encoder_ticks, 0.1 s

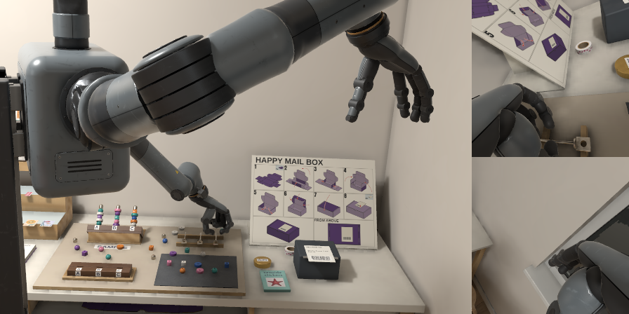R joints 6 106 18 101 -80 75 -162, 498 -346 606, 0 0 -100, 100 0 0, 96, tips 17 -13 122, 29 106 123, 6 107 125, -18 107 121. L joints 24 63 -67 72 46 -14 55, 540 439 38, -6 -17 -98, -98 -17 9, 6, tips 17 -30 108, 25 -62 109, 6 -44 75, -13 -40 66. Torso joints 832. Base. Camera -92 -1062 782, 40 87 -28, 91 -40 5
2121,3254,2257,3201,1140,2898,209,96,17,-13,122,29,106,123,6,107,125,-18,107,121,2320,2765,1281,2870,2574,1890,2673,6,17,-30,108,25,-62,109,6,-44,75,-13,-40,66,832,0,0,2048

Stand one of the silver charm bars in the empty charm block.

2121,3255,2256,3201,1140,2897,209,96,17,-13,122,29,106,124,6,107,125,-18,107,121,2320,2764,1282,2870,2579,1889,2668,6,17,-30,108,25,-62,109,6,-44,75,-13,-40,67,832,0,0,2048
